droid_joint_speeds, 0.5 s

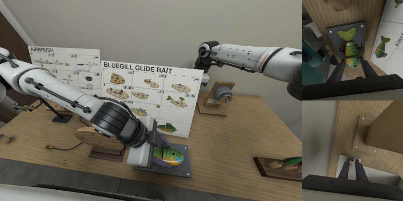R joints 99 16 -113 50 -70 80 -63, 614 -173 44, -1 0 -100, -100 -7 1, 21. L joints 97 33 -106 139 71 -46 -160, 269 -34 56, 3 -55 -83, 100 -2 5, 58. Torso joints 386. Base. Head 7 46. Camera 150 10 456, 69 8 -72, 12 -99 0

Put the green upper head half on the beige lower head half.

[0.00, 0.00, 0.00, 0.00, 0.00, 0.00, 0.00, 0.83, -0.04, 0.00, -0.03, -0.01, -0.07, 0.01, 0.01, 0.63, 0.000, 0.000, 0.000, 0.000, 0.00, 0.00]
